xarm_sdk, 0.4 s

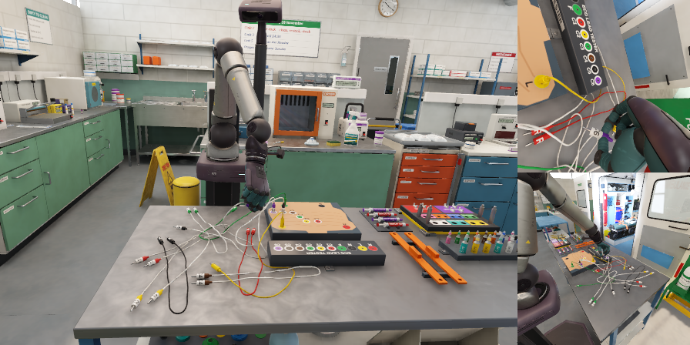R 518 92 119, -9 -42 -90, 87 41 -28, 0, tips 17 36 106, 18 56 109, 6 45 63, -10 43 56, -22 42 51. Base. Camera 1384 43 506, -95 8 -30, 7 100 5
arm.set_servo_cartesian([517.7, 91.9, 119.0, -162.9, 19.5, 121.1])
arm.set_gripper_position(0)
arm.move_thumb(17.0, 35.8, 106.4)
arm.move_index(18.5, 55.7, 108.8)
arm.move_middle(6.4, 45.1, 62.6)
arm.move_ring(-10.3, 42.7, 55.7)
arm.move_little(-22.0, 41.7, 50.6)
base.move(0.0, 0.0, 0.0)

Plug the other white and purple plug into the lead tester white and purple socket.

arm.set_servo_cartesian([565.1, 125.8, 119.2, -171.6, 34.5, 111.7])
arm.move_thumb(18.0, 44.3, 101.9)
arm.move_index(20.5, 46.7, 103.3)
arm.move_middle(6.4, 44.4, 62.8)
arm.move_ring(-10.5, 42.4, 56.0)
arm.move_little(-21.5, 41.4, 51.1)
base.move(0.0, -0.1, 0.0)
